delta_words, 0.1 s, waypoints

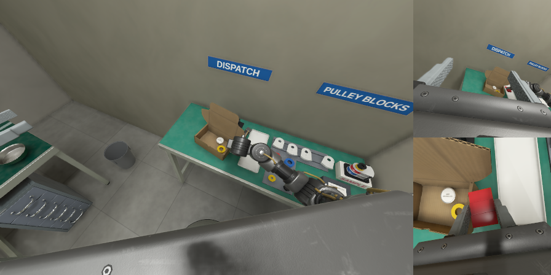R 170 675 429, 15 84 53, 94 4 -33, 47. L -475 266 245, 50 7 86, 86 -16 -49, 110. Base. Head -9 54. Camera 783, 0 81 59, 100 0 0

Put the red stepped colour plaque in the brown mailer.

R left 110 up 23 away 58 cw 11 tipleft 1 close 4 L down 1 B500500500 E503497
